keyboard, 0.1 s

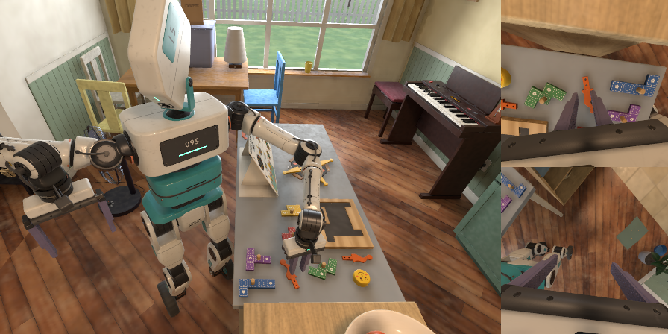R -418 597 429, 0 100 0, -81 0 -59, 128. L 193 852 504, 0 100 1, -96 0 -30, 30. Base. Camera 917, 2 62 78, 100 -3 0

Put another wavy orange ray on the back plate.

L> a2 f4 s4
